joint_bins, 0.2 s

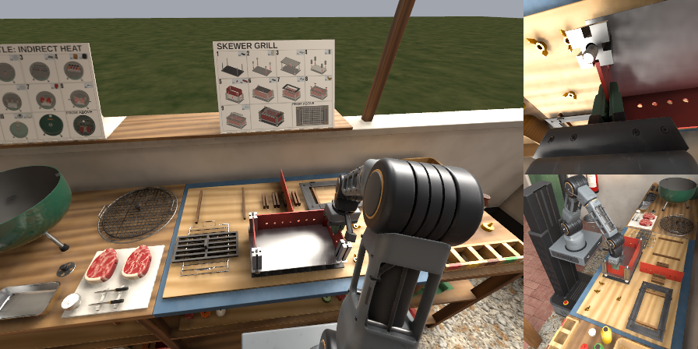R joints 20 19 117 0 45 -20, 433 -136 126, 0 -1 -100, -1 100 -1, 3. Torso joints 460. Base. Camera 25 158 718, 77 -7 -63, -9 -100 0

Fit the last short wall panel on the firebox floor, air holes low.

128 128 128 128 128 126 65 128 128 128 128
